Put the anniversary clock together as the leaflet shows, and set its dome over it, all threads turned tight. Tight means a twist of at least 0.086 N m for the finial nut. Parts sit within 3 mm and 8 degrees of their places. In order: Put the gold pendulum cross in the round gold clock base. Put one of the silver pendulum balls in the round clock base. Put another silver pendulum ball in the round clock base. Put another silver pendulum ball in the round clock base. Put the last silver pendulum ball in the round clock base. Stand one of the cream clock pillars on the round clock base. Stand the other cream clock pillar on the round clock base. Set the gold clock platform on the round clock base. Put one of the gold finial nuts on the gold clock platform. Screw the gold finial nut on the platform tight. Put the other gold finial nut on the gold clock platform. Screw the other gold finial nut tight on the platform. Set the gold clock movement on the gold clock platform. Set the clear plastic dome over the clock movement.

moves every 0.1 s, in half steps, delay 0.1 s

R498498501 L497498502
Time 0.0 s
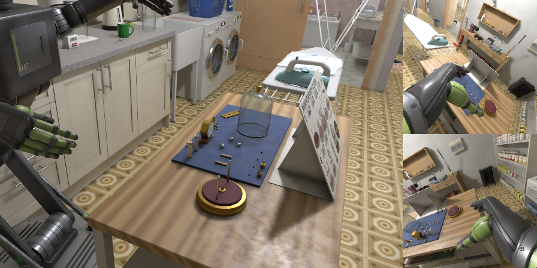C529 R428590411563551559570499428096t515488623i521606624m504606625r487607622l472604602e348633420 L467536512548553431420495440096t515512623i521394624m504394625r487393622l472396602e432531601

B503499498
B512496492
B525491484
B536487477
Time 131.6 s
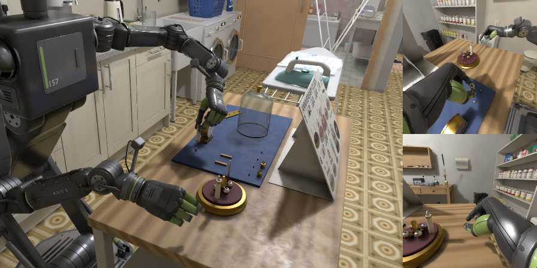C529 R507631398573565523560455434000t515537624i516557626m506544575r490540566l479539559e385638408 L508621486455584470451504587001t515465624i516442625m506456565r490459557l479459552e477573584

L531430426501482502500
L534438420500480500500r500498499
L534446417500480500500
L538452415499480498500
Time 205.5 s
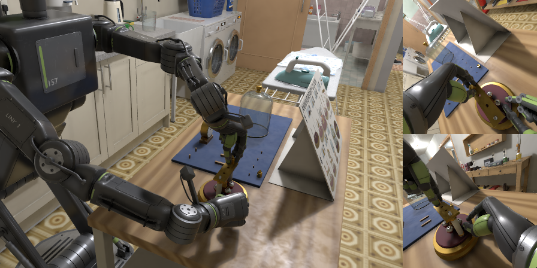C529 R529640419509554584598479502000t518537624i516557626m506544575r490540566l479539559e432602398 L529622440499600499433499426008t515464625i524442625m506442625r490460559l479460553e486568493

Rt481488501 L499498503500504500500m500504499
L499498503500526500500r499499499l500499499e515490529
L499498503500554500500
L499500503501578502500
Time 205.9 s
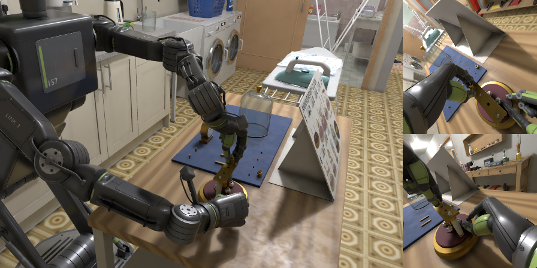C529 R529640419509554584598479502000t518538625i516557626m506544575r490540566l479539559e432602398 L529622440499600499424499436007t515464624i524442626m506442625r490459557l478459551e487567496

L498500501501592502500r500498499
L498500501500598500500e528488590
Rt481487499 L498500501500600500500
L498500501501600502500t501490497i499505498
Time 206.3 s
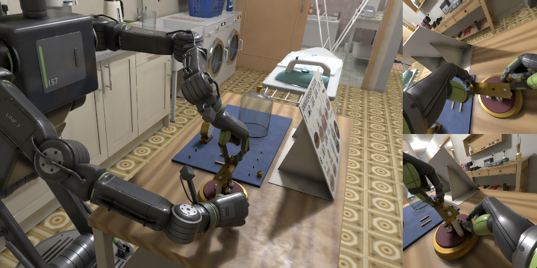C529 R529640419509554584598479502000t518538625i516557626m506544575r490540566l479539559e432602398 L529623440499600500400499499007t515464624i524442626m506442625r490457556l478458551e494565513

L499500498501598502500t501489497i499506498e509500574
L499502498500594500500t501489496
L499502498500590500500t501490497e502500543
L499502498500584500500t501491497i499505498m500503498
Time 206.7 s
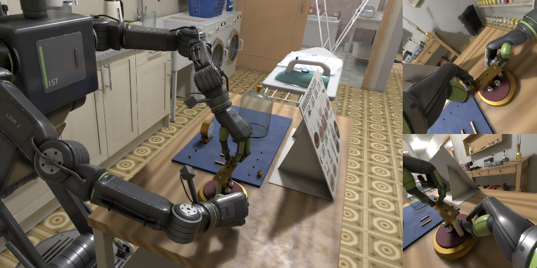C529 R529640419509554584598479502000t518537624i516557626m506544575r490540566l479539559e432602398 L528623440499600501425498566007t515464624i524442625m506441625r490457556l478458551e496564529

L501500497500578500500m500504498
L502502499500576500500t501489496i499506498
Rt482489501 L502502499500574500500t501488496
L502500499500576500500i499505499
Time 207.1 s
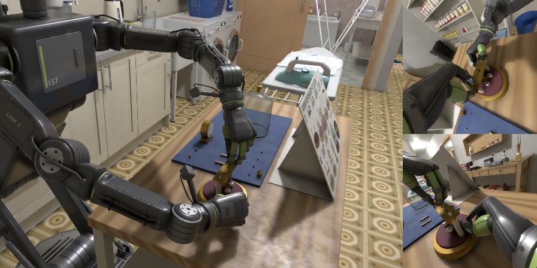C529 R529640419509554584598479502000t518537624i516557626m506544575r490540566l479539559e432602398 L529623440500600501473499596007t515464624i524442625m506442625r490457556l478458551e496567533

L501500497502576499500
L501502497503576501500
L499502498501564502500
L497502499500538500500
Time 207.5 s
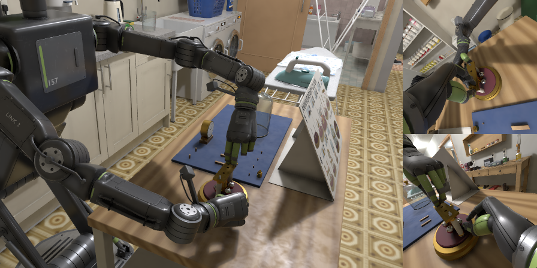C529 R529640419509554584598479502000t518538624i516557626m506544575r490540566l479539559e432602398 L530623440500600501528499596007t515464624i524442626m506442624r490457556l478458551e495572523

Rt481489500
hold
hold
Lt500493498i499503499m500502499
Rt482489500 L498502501503492501500t500499500i500501500m500501500
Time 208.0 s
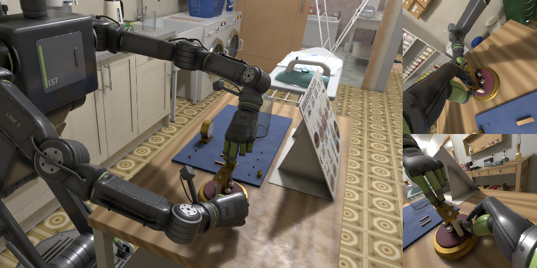C529 R529640419509554584598479502000t518538625i516557626m506544575r490540566l479539559e432602398 L529623440500600500537500593007t515464624i524442626m506442624r490457556l478458551e495573518

L500502500503468501500t500502500i500498500m500498500
L500502500502444499500t500504500i500496500m500496500
L499502503500430500500t500504500i500494500m500495500
L499500503500424500500e506474550
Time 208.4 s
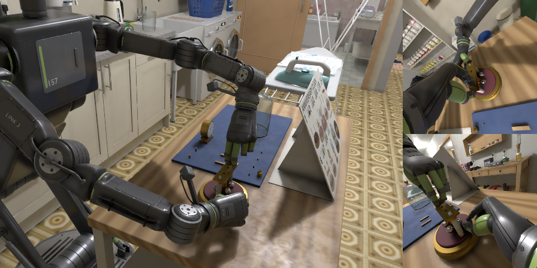C529 R529640419509554584598479502000t518538624i516557626m506544575r490540566l479539559e432602398 L529623440500600502516499599011t515467625i524441625m507440625r490457556l478458551e495573525

L500500500499424498500m500499500
L499500498499426498500i500497501
L497500499500426500500e500482504
Rt482488500 L498500501498422501500i500497501
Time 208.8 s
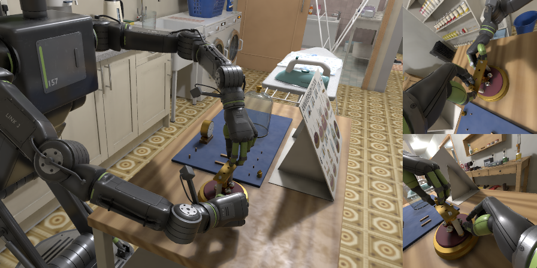C529 R529640419509554584598479502000t518538624i516557626m506544575r490540566l479539559e432602398 L529623440500600501461499592017t515470625i524438625m507437625r490457556l478458551e496567533

L500500500498418501500i500497500
L502500499500412500500
L499500498500404500500
L499498498500400500500e491496426
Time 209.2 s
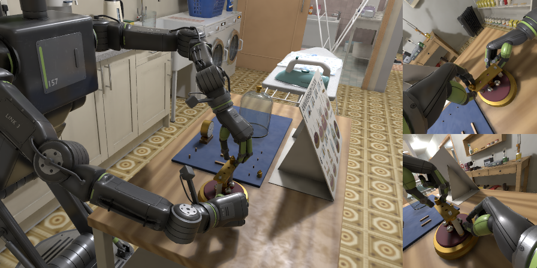C529 R529640419509554584598479502000t518538624i516557626m506544575r490540566l479539559e432603398 L529623440498600501415498553019t515470625i524435626m507437625r490457556l478458551e496565528

L499496498500400500500r500501502l500501501
L499496498500400500500i500501500m500499501r500500504l500500503
L497500499500400500500r500501505l500501503e472508402
Rt481487500 L497498502500404500500i500502500r500503505l501503504
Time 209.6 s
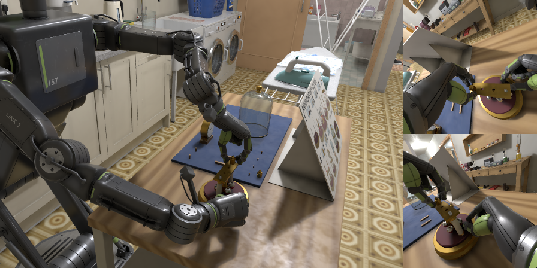C529 R529640419509554584598479502000t518538624i516557626m506544575r490540566l479539559e432602398 L529623440499600499402499482019t515470625i524434626m507437625r490458558l478459552e494565511

L497496502500414500500r500503504l501502505
L496500500501436502500r500501504l500500503
L498500501500470500500l500499503
L498500501r500500502l500500502
